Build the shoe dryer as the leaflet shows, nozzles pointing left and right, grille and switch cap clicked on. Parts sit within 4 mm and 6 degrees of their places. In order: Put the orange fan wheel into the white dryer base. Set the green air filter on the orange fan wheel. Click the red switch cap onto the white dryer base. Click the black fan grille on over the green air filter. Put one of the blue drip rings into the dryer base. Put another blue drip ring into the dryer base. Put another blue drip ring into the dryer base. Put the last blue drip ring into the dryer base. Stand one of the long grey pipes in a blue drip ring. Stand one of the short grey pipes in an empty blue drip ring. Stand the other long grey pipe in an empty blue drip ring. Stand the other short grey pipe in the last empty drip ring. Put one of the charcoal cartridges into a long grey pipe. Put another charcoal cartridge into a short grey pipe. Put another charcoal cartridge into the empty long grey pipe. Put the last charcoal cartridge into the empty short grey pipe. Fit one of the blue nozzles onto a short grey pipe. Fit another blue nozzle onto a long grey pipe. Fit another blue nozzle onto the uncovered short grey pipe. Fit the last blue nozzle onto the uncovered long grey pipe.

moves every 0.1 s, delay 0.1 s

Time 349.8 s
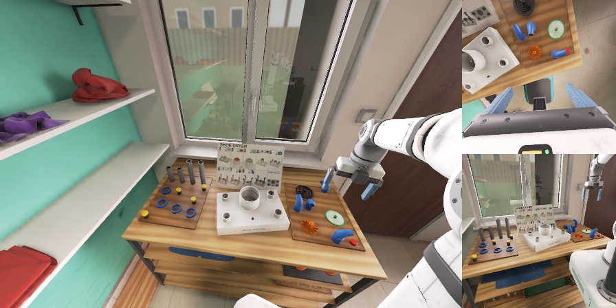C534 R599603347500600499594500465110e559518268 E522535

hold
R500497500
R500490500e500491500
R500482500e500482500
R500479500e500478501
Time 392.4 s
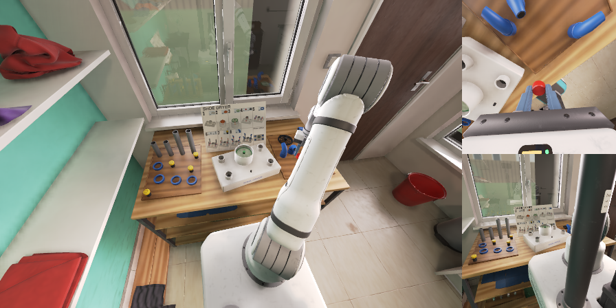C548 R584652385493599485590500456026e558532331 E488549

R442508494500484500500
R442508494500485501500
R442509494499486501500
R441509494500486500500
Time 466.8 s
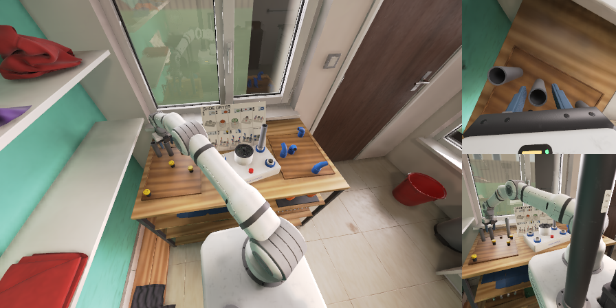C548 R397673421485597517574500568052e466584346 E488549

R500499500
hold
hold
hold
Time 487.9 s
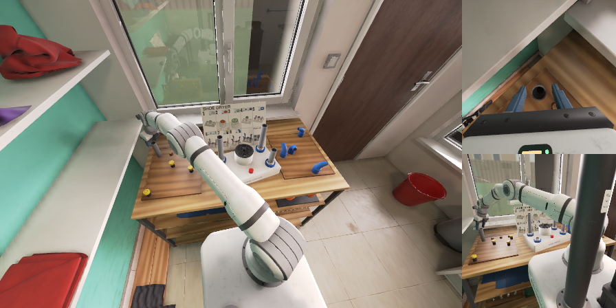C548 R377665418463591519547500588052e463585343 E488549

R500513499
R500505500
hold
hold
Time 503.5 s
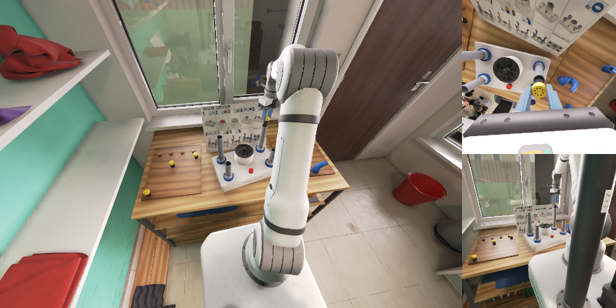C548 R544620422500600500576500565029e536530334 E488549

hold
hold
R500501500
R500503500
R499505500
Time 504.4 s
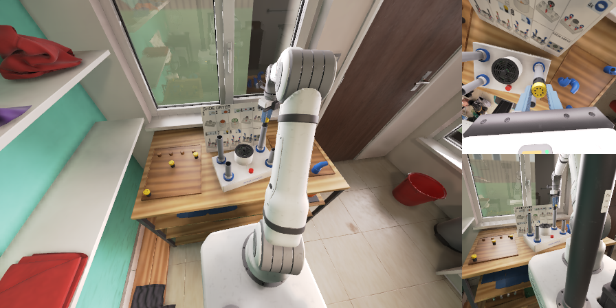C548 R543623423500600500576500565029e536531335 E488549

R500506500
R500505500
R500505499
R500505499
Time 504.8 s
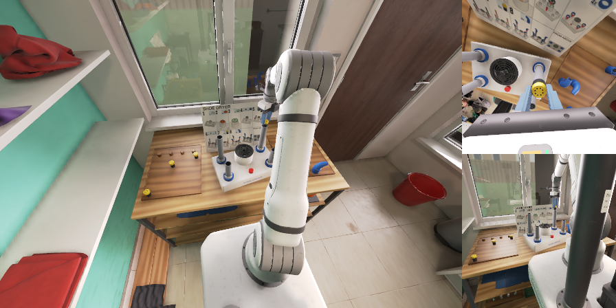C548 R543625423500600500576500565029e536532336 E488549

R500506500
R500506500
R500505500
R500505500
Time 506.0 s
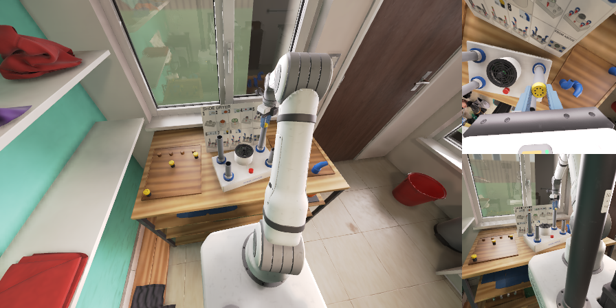C548 R543631423500600500576500565029e536533338 E488549

hold
hold
R500501500500500500514
hold
R500501500
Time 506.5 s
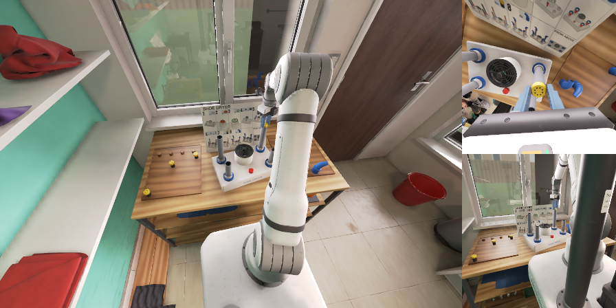C548 R543631423500600500576500565037e536533338 E488549

hold
R500496499
R500489500
R495485500
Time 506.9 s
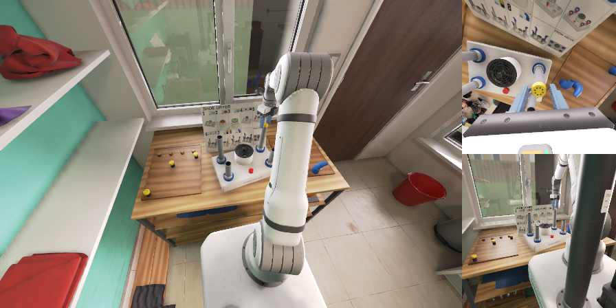C548 R543630422500600500576500565043e536533337 E488549

R487486499
R474491498500500500508
R459497498500501500500
R447503497
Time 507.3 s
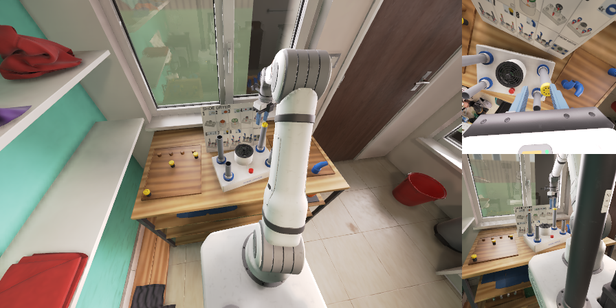C548 R536625422500600500576500565046e534531335 E488549

R441506497500502500500
R440509497
R440512497499502501500
R440517497499502501500
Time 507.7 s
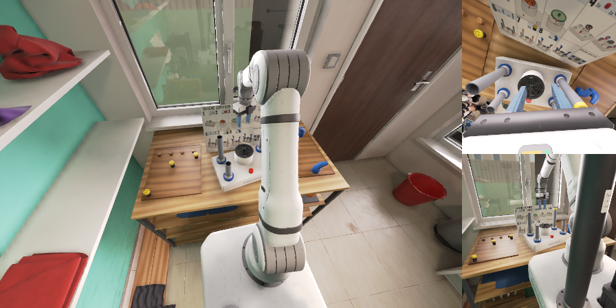C548 R511628420501600500578499563051e524531335 E488549

R441520497500502500500
R443523497500502500500
R444527497500502501500
R446530498500502501500
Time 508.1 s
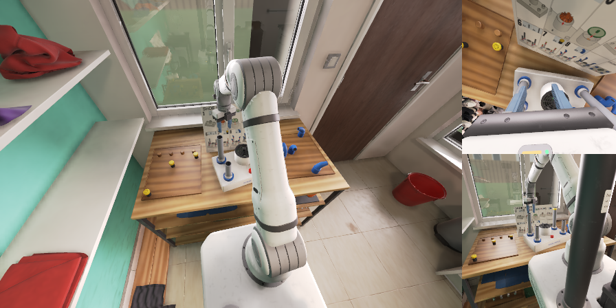C548 R486637418501600500580500560051e513535338 E488549

R447532497500503501500
R448534497
R449537498500502500500
R451540498500502500500
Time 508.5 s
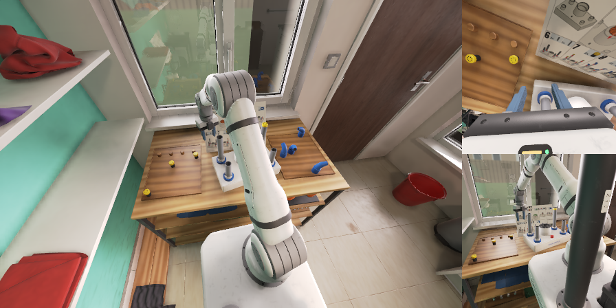C548 R463652416500600499582500558051e500544343 E488549

R453542498501502501500
R460541497501502501500
R470538498
R481531499
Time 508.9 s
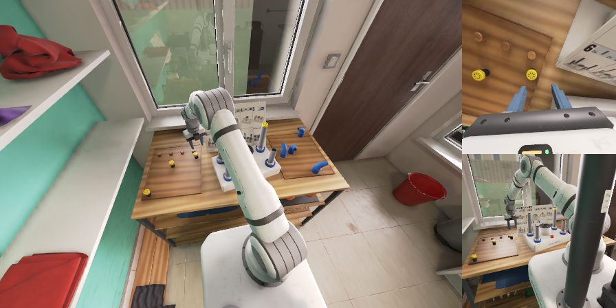C548 R445669415501600500583500555051e487558348 E488549

R490521500500501501500
R496512500
R499506500
R500503500
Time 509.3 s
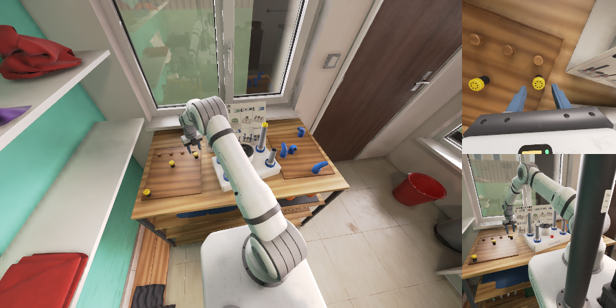C548 R441678415500600500584500554051e483565350 E488549

hold
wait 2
R500506500
R500512499
R500516499
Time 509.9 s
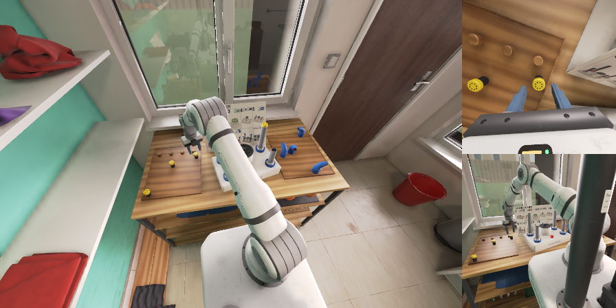C548 R441679415500600500584500554051e482566351 E488549

R500515500
R500511500
R500506500
R500503500
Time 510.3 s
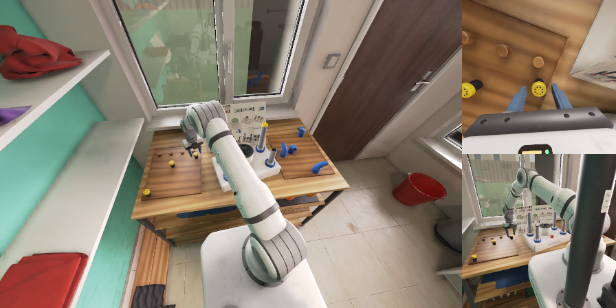C548 R441685414500600500584500554051e482570352 E488549

hold
hold
R500499499500500500467
hold
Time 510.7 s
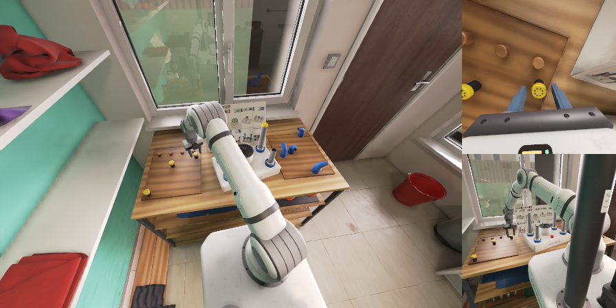C548 R441686414500600500584500554051e481570352 E488549

hold
R500500500
hold
hold
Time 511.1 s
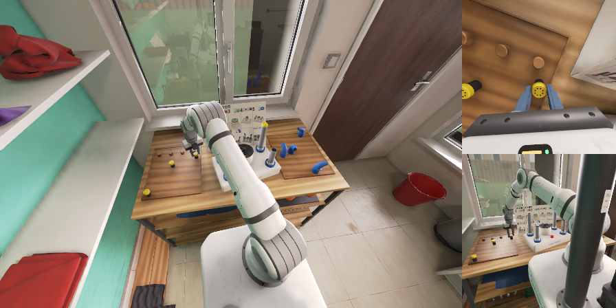C548 R441686414500600500584500554030e481570352 E488549

hold
hold
R500493500
R501483500
R501470499
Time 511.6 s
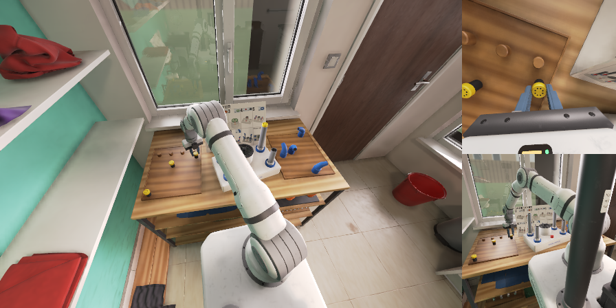C548 R441685414500600500584500554029e482570352 E488549

R503460499
R507450498
R511444497
R516443496
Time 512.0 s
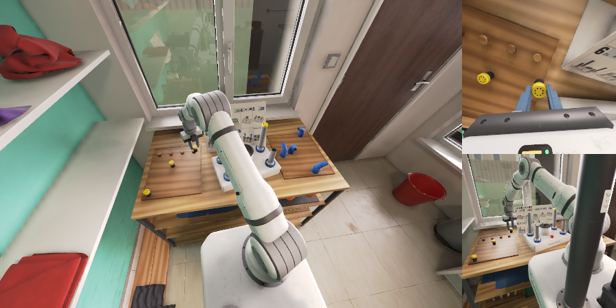C548 R443666414500600500584500554029e485560348 E488549

R521446495
R528448494
R534450493
R539453492
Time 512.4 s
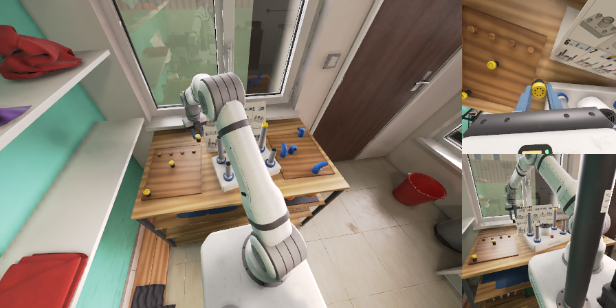C548 R453643412499600500584500554029e494545340 E488549

R544456491
R548460490
R551464489500499499500
R554470489
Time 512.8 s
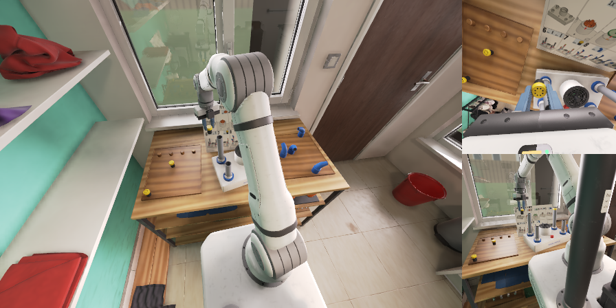C548 R472625409499600500584501554029e506532331 E488549

R556475489
R556481488
R555487488
R554494489
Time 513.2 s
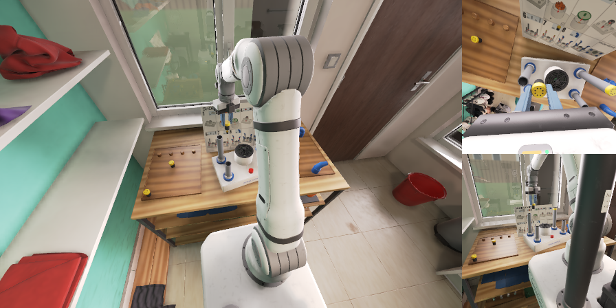C548 R496615405499600500583500555029e518523321 E488549

R555501489
R556508489
R557513489
R557519488
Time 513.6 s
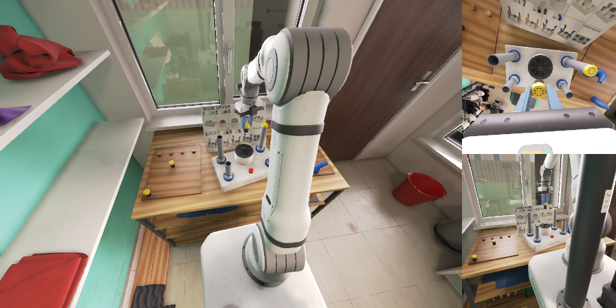C548 R519616401499600500583501555029e527520316 E488549

R557523488
R556526489
R553527490
R543525492
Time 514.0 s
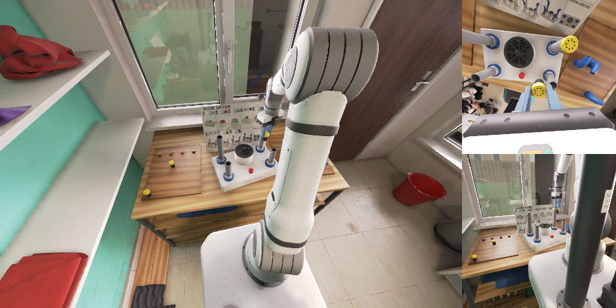C548 R544626396499600500583501555029e534520316 E488549

R531521493
R517517496
R507514499
R502510500
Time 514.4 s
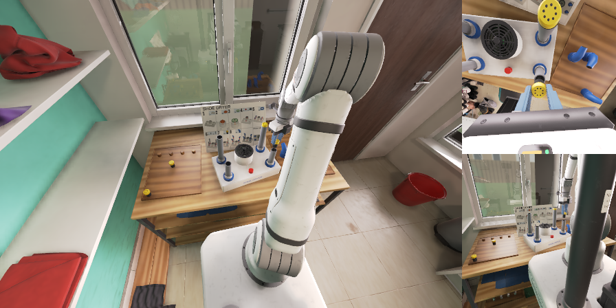C548 R555634394499600500583501555029e540522319 E488549

R501506500
R500503500
R500502500
hold
